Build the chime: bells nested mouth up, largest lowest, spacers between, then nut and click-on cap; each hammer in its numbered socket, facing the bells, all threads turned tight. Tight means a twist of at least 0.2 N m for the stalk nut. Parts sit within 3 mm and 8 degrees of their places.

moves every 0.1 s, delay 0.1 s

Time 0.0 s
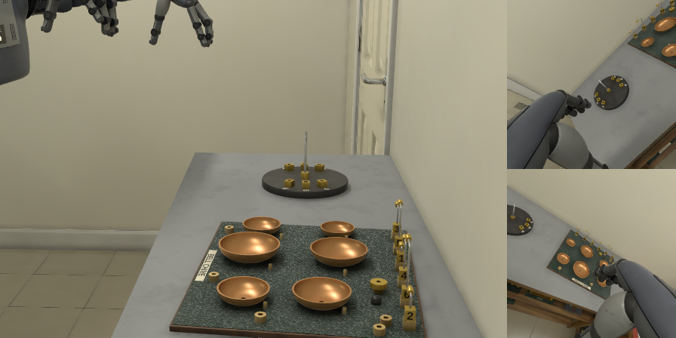C517 R428532559500600500598500478096t515488623i521606624m504606625r487607622l472604602e333478527 L460549651500600500403500522096t515512623i521394624m504394625r487393622l472396602e441519735

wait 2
R499499498500501500500
R497498495500502499500
R496498491501503499500
R494497488501503499500e489506497
R492497484501504499500e487507498
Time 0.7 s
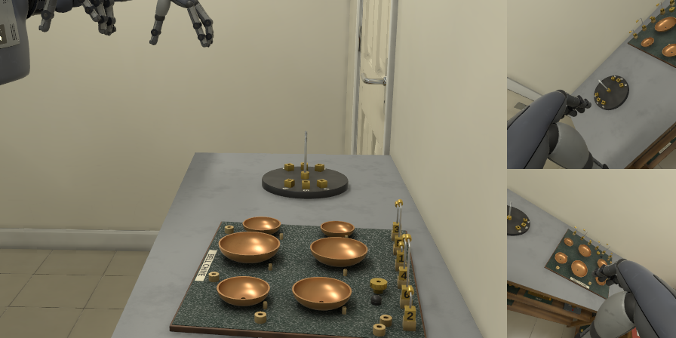C517 R428532557501600501597500475096t515488623i521606624m504606625r487607622l472604602e331479526 L460549651500600500403500522096t515512623i521394624m504394625r487393622l472396602e441519735

R491496483501506498500e484510496
R490497482502507498500e484514495
R489498481503507498500e483516495
R488499480503506498500e482520494
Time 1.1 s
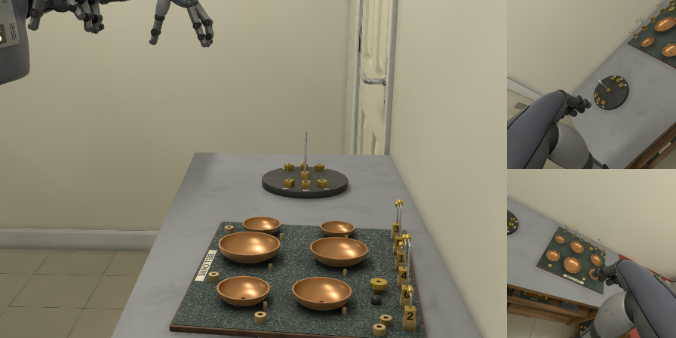C517 R424530549503600503595498468096t515488623i521606624m504606625r487607622l472604602e324484524 L460549651500600500403500522096t515512623i521394624m504394625r487393622l472396602e441519735

R488500480504506498500e483522493
R488503482504506498500
R489504484505506498500
R490506488505505499500e490528492
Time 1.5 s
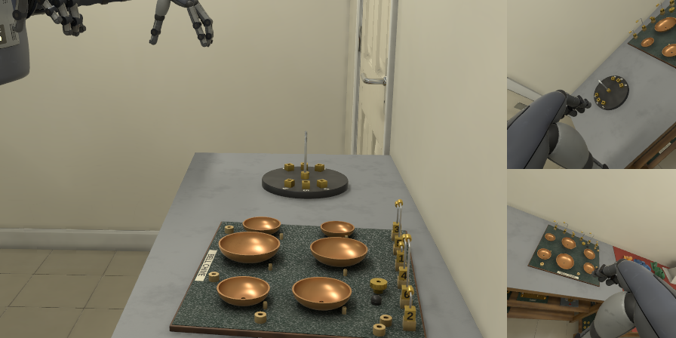C517 R419531541507599509591497459096t515488623i521606624m504606625r487607622l472604602e317493521 L460548651500600500403500522096t515512623i521394624m504394625r487393622l472396602e441519735

R492507491505504499500e494531491
R495509494505502499500e498532491
R498509498505501499500e502531491
R500509501505499500500e507530491
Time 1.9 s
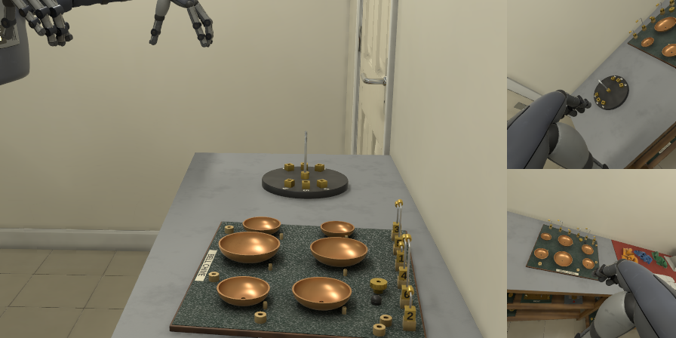C517 R416534537510598516589499454096t515488623i521606624m504606625r487607622l472604602e314506517 L460549651500600500403500522096t515512623i521394624m504394625r487393622l472396602e441519735

R503509505504498501500e512528491
R506508509503497501500e518526491
R508506512502496501500e520523491
R510504514501495501500e522518493
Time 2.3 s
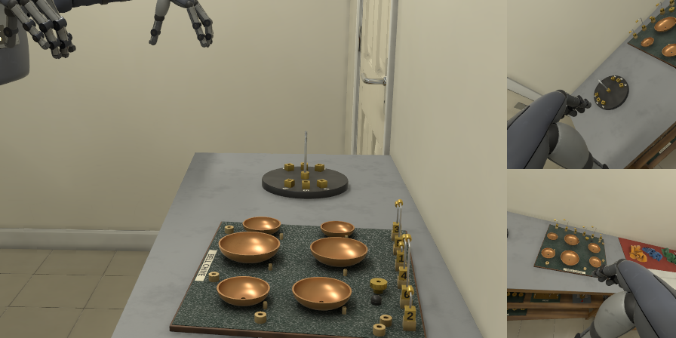C517 R417537539509597523590502456096t515488623i521606624m504606625r487607622l472604602e319518514 L460549651500600500403500522096t515512623i521394624m504394625r487393622l472396602e441519735

R511503516500495501500e525515494
R511501517498494501500e526510495 Le499500500
R511498517497494501500
R510496517496494501500
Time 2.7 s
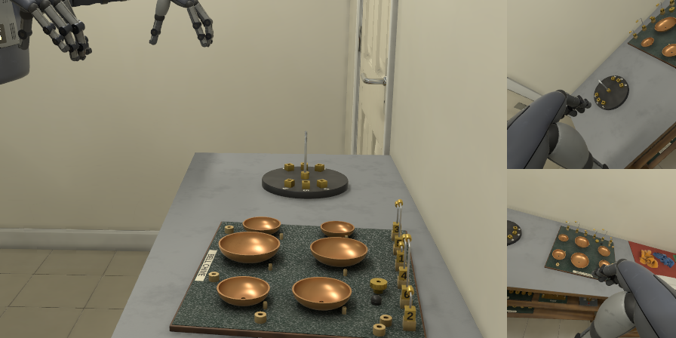C517 R421539546506597523593503463096t515488623i521606624m504606625r487607622l472604602e329525511 L460549651500600500403500522096t515512623i521394624m504394625r487393622l472396602e441519735

R509496516495494501500
R508495515494495501500
R508494514494495501500
R507494512494496502500
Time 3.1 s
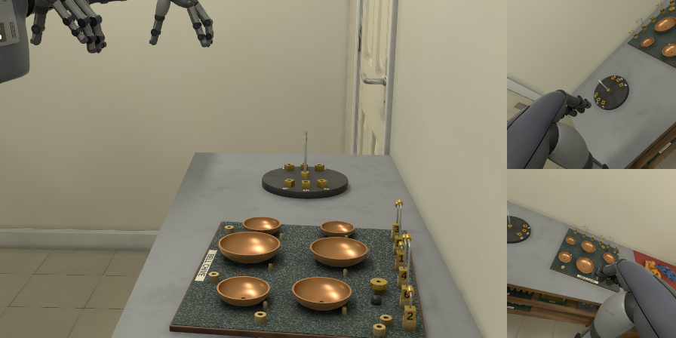C517 R425537552503599517596502471096t515488623i521606624m504606625r487607622l472604602e343529511 L460549651500600500403500522096t515512623i521394624m504394625r487393622l472396602e441519735

R505494511493497502500
R504494509493497501500
R503494507494497500500
R502495506495498500500
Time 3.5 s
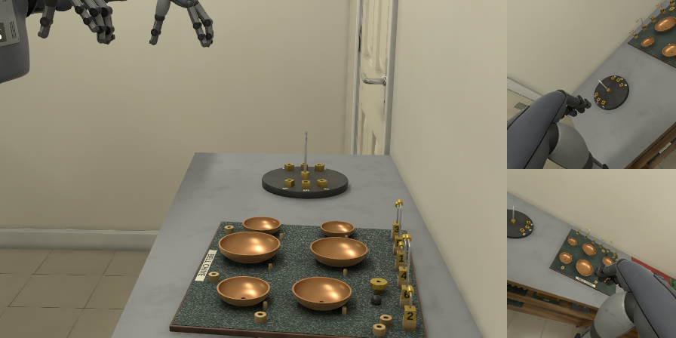C517 R427534557500600507597502476096t515488623i521606624m504606625r487607622l472604602e356531512 L460549651500600500403500522096t515512623i521394624m504394625r487393622l472396602e441519735

R502496505496499501500
R502496503497499500500
hold
R500499501
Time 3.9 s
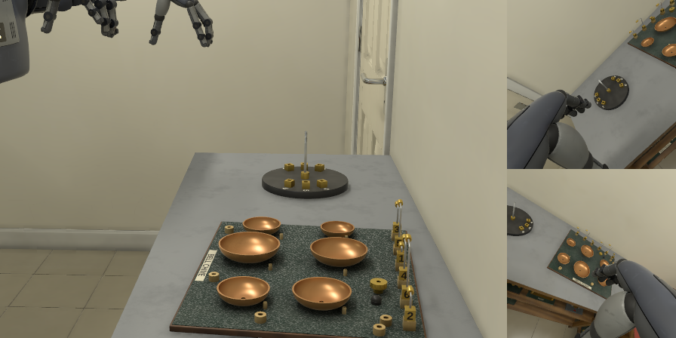C517 R428533558500600501597500478096t515488623i521606624m504606625r487607622l472604602e361530513 L460549651500600500403500522096t515512623i521394624m504394625r487393622l472396602e441519735

hold
hold
hold
B500500499
B500500491
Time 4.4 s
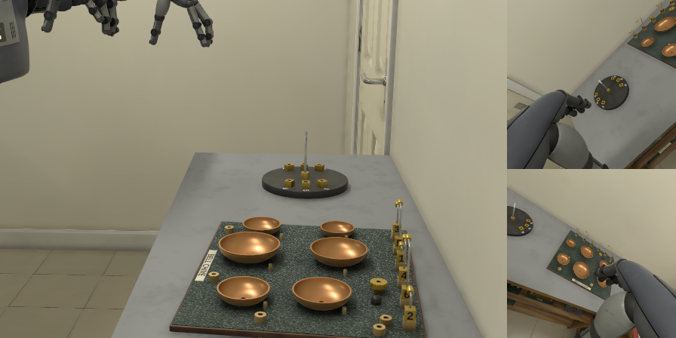C517 R428532558500600500598500478096t515488623i521606624m504606625r487607622l472604602e361530513 L460549651500600500403500522096t515512623i521394624m504394625r487393622l472396602e441519735

B500500478
R499500499 B500500462
R498500498 B500500449
L499499497 B500500438
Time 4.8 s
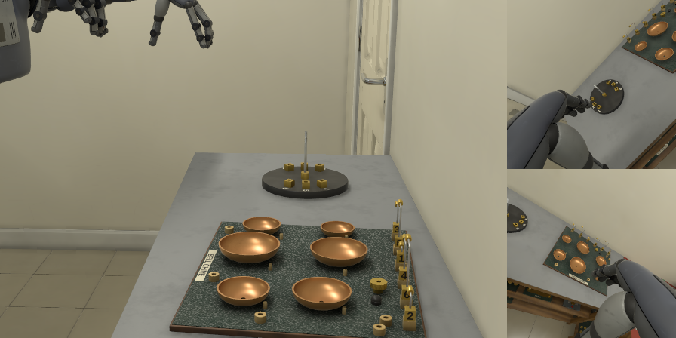C517 R423532554500600500596500472096t515488623i521606624m504606625r487607622l472604602e353530512 L460549644500600500404500528096t515512623i521394624m504394625r487393622l472396602e446519729

R498500498 B500500431
L499500499 B500500426
B500500425
B500500428
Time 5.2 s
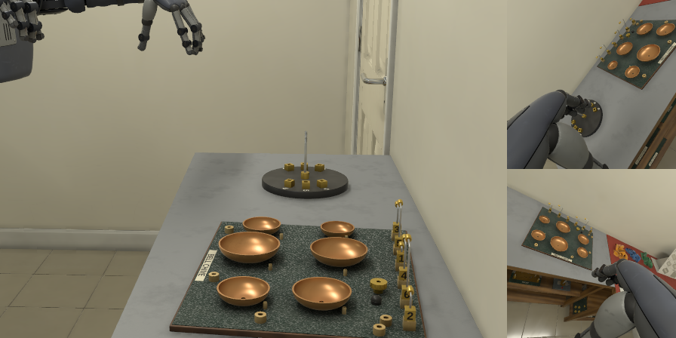C517 R401532538500600501589500454096t515488623i521606624m504606625r487607622l472604602e325530511 L455549619500600500411500546096t515512623i521394624m504394625r487393622l472396602e459519705

B500500434
B500500442
B500500452
R501500501 B500500466
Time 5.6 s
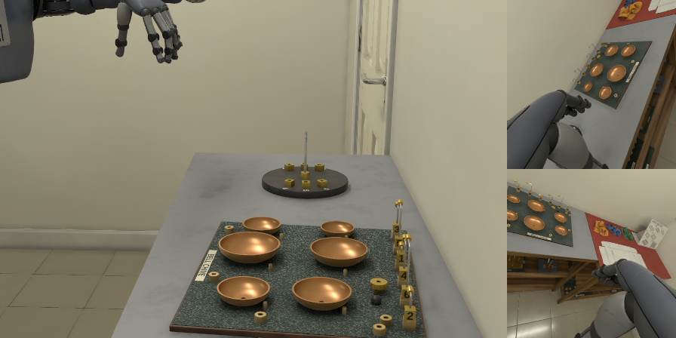C517 R377532527500600501578500437096t515488623i521606624m504606625r487607622l472604602e297530516 L446549596500600500422500563096t515512623i521394624m504394625r487393622l472396602e467519680

L501500502 B500500481
R502500502500500501500 B502500494
R503500502 L502500502 B510500498
B522500496
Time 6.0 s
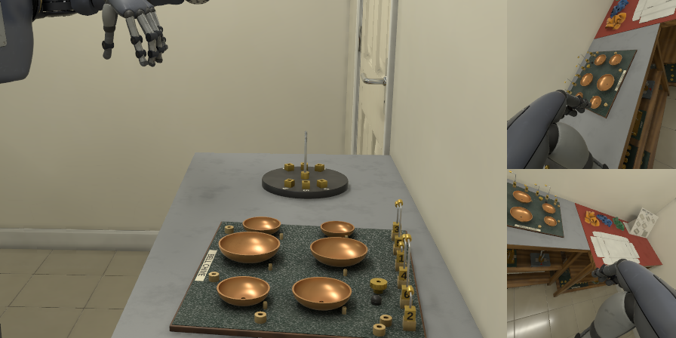C517 R369532524500600501573500432096t515488623i521606624m504606625r487607622l472604602e288530519 L442549588500600500427500568096t515512623i521394624m504394625r487393622l472396602e469519670

R503501497 L503501498 B535500493
B546500490
B555499488
B561499486
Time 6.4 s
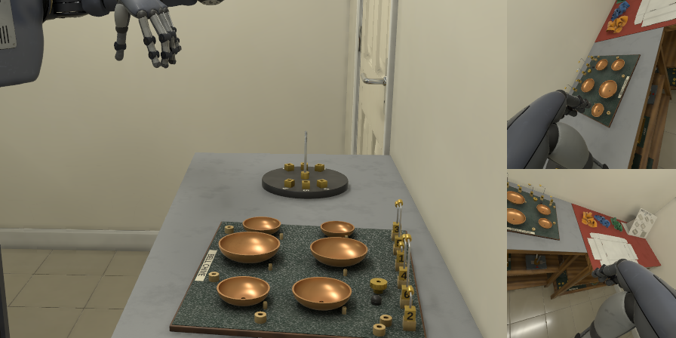C517 R377532515500600500572500431096t515488623i521606624m504606625r487607622l472604602e297530511 L451548578500600500428500569096t515512623i521394624m504394625r487393622l472396602e479519660

B564499487
B565499487
B564499486
B560499487
